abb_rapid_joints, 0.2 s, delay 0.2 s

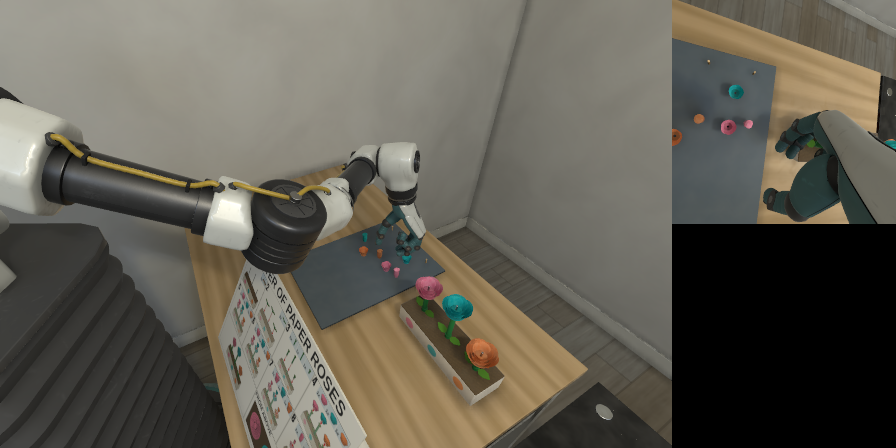R joints 2 64 68 56 -84 70, 293 -661 165, -9 49 -87, -2 -87 -49, 42, tips 15 18 125, 24 75 125, 6 76 125, -10 40 66, -21 39 60. Torso joints 449. Base. Camera -273 -582 697, 77 7 -63, 5 -100 -5
MoveAbsJ [1.5,63.7,68.4,56.0,-83.8,69.7], vmax, fine, tool0;
g_MoveTo 42.4;
Set_thumb [14.6,18.2,124.6];
Set_index [24.1,75.2,125.3];
Set_middle [6.4,76.0,125.0];
Set_ring [-9.8,40.2,66.3];
Set_little [-21.2,39.1,59.8];
Set_torso [449.1];
Set_base [0.0,0.0,0.0];

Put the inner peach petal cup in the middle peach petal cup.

MoveAbsJ [1.5,62.4,69.8,60.6,-74.3,45.5], vmax, fine, tool0;
g_MoveTo 42.2;
Set_thumb [14.8,17.9,124.7];
Set_middle [6.4,76.0,124.9];
Set_little [-20.6,39.1,59.1];
